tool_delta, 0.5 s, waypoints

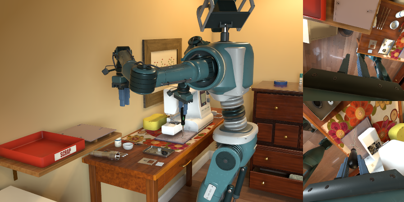R 173 429 1704, 2 96 27, -58 -21 79, 25. L -120 284 1293, 0 100 0, 51 0 86, 23. Base. Camera 1382, 0 21 98, 100 2 0

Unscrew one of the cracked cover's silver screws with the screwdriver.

R499502498500501490475 L500501500
